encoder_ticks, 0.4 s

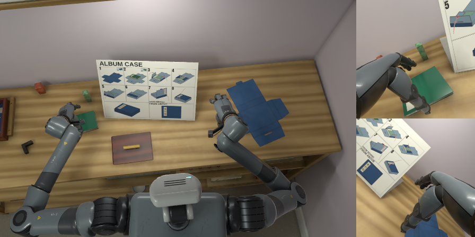R joints 13 48 -23 142 23 -83 43, 500 -162 943, 19 3 -98, 96 20 19, 96, tips 17 -13 122, 29 106 123, 6 107 125, -18 107 121. L joints -15 73 1 116 51 -52 49, 515 446 837, 4 -18 -98, -95 -31 2, 96, tips 17 13 122, 29 -106 123, 6 -107 125, -18 -107 121. Torso joints 589. Base. Camera -44 1 2209, 38 0 -93, 0 -100 0
2190,2594,1788,3665,2312,1103,2533,96,17,-13,122,29,106,123,6,107,125,-18,107,121,1882,2880,2058,3366,2630,1459,2603,96,17,13,122,29,-106,123,6,-107,125,-18,-107,121,589,0,0,2048

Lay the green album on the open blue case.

2191,2594,1788,3664,2312,1103,2533,96,17,-13,122,29,106,124,6,107,125,-18,107,121,1885,2872,2047,3362,2618,1466,2605,96,17,13,122,29,-106,124,6,-107,125,-18,-107,121,589,0,0,2048
